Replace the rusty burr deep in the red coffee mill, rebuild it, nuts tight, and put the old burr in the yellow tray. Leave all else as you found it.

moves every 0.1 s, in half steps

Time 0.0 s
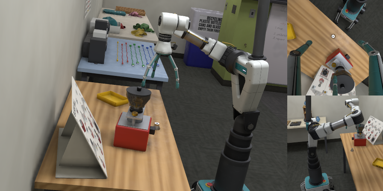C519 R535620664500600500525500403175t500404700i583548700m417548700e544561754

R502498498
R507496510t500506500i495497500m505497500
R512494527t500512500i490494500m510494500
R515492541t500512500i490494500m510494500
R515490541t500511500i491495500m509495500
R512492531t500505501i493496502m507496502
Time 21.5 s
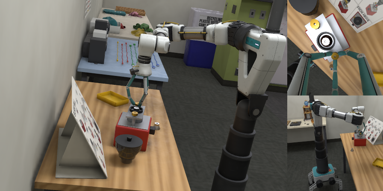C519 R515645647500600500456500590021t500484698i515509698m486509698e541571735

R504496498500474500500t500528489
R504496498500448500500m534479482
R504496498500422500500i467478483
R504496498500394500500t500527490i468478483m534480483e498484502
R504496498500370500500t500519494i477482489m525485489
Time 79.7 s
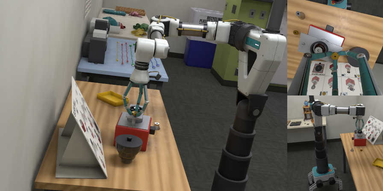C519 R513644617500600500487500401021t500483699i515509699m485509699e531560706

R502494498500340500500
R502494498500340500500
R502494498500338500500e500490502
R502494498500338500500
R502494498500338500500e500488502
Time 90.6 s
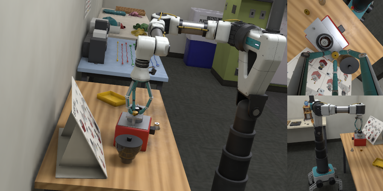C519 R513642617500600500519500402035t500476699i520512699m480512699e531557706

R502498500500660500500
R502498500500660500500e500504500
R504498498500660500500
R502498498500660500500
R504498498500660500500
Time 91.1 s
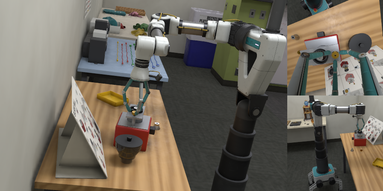C519 R513642617500600500423500436035t500476699i520512699m479512699e531558706

R502498498500660500500e500506500
R502498500500660502500
R502500500502660502500
R504502500500660502500
R502506498500660500500e502518504
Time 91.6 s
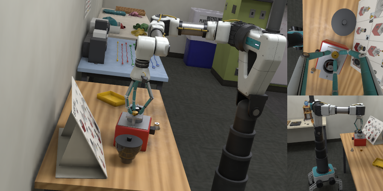C519 R513642617500600500407500538035t500476699i520512699m479512699e531559706

R502510498500652500500
R502508498500612500500
R504504498500566500500
hold
hold
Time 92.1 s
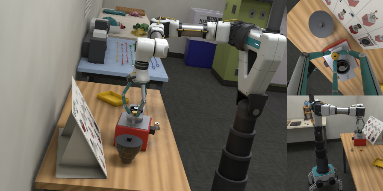C519 R513643617500600500454500589035t500476699i520512699m479512699e531562707

hold
hold
Rt500502500i498499500m502499500
Rt500504500i496498500m504497500
hold
Rt500504500i496498500m504498500
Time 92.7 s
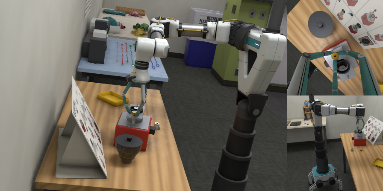C519 R513643617500600500455500589027t500480699i517510699m483510699e531562707

Rt500504500i496498500m504498500
Rt500504500i496498500m501500500
Rt500502499i496498498m505497498
Rt500508497i489493495m513493495
Rt500513495i483490493m519489492
Rm518490493
R502498498500492500500
R502498498500452500500t500510497i487492495m513491495e500494502
R502498498500404500500
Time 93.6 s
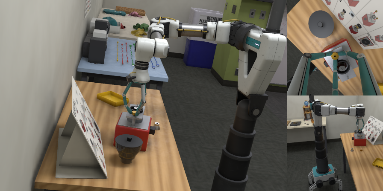C519 R513644617500600500450500587022t500483698i514509699m485509699e531562707

R502496500500366500500
R504498500500348500500e498486498
R504498500500342500500i489490495
R504498500500340500500i487490495m515492495
R504498500500340500500t500512496i485488494m517491494
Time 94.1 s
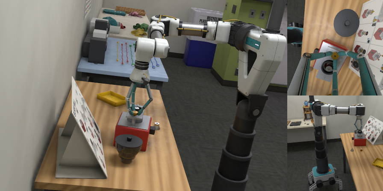C519 R513643617500600500400500508022t500483698i514509699m485509699e531560706

R502498500500340500500t500514496i483487493m519489493e500490500
R502498500500338500500t500514495i482487492m520488492
R502498500500338500500
R504498500500338500500e500494502
R502498500500340500500
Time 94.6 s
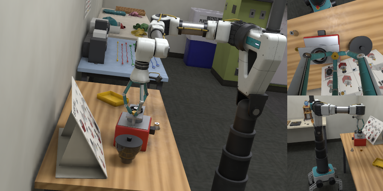C519 R513643617500600500446500416021t500483698i514509699m486509699e531558706

R502498500502340500500e500492500
R502498500502338500500
R502498500502338500500e500492500
R502498500500338500500t500514496i482485492
R502498500500338500500e500490502
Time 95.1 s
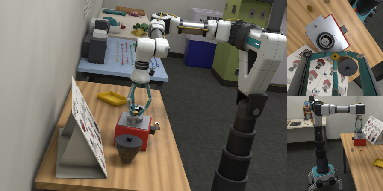C519 R513643617500600500549500413021t500483698i514509699m485509699e531557706

R502498500500338500500
R502498500500340500500
R502498500500340500500e500492502
R502496500500340500500
R502494500500338500500
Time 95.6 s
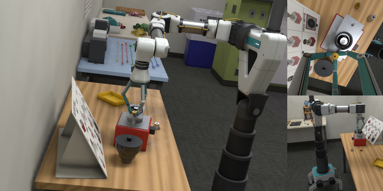C519 R513643617500600500600500502021t500483698i514509698m485509699e531555706

R502492500500338500500
R500492498500346500500e500490502
R502492498500386500500
hold
R502496498
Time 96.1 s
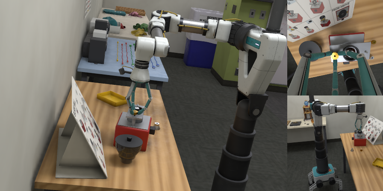C519 R513643617500600500560499580021t500482699i514508699m486508699e530554706

Rt500513496i486489494m515490494
Rt500510497i489490495m512491495
hold
R504494498
R510482493500506502500
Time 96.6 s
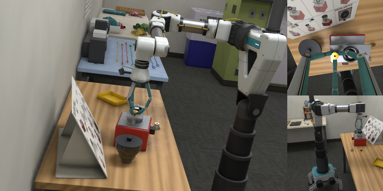C519 R513643617501600500558499582022t500482699i514508699m485508699e530553706

R519466487500516502500
R550456466500540500500
R580460446500566500500
R603498431500592500500
R609544426500608500500t500512496i487491495m513491495e495528434
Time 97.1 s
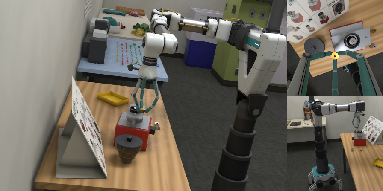C519 R523637611500600500579500562022t500482699i515507699m485508699e530551701

R600594433500616500500t500514496i485490494m515489494e497554434
R586626442500616500500t500515495i483488493m517488493
R575646451500614500500t500516495i482487493m518488493
R567652457500612500500
R561644462500604500500
